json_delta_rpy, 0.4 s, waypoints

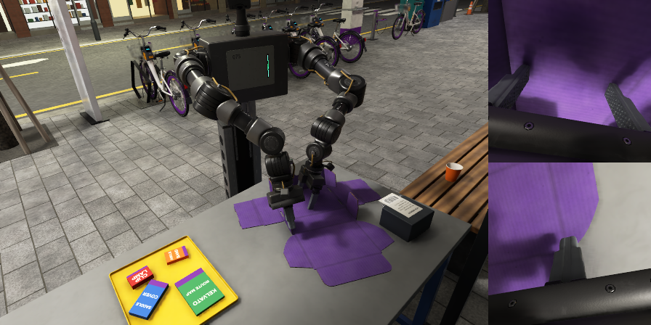R 696 -103 60, 38 4 -92, -12 -99 -9, 0. L 539 39 17, -3 -23 -97, 99 -12 0, 100. Base. Camera 1381 -476 747, -82 27 -50, 35 94 -7

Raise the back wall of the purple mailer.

{"right": {"position": {"x": -31.6, "y": 1.1, "z": 20.0}, "rotation": {"roll": 0.1, "pitch": 0.1, "yaw": 0.0}}, "left": {"position": {"x": -0.1, "y": 0.0, "z": -11.7}, "rotation": {"roll": -0.2, "pitch": -0.1, "yaw": -0.2}}, "base": {"forward": -0.1, "left": 0.0, "turn_left": 0.0}}
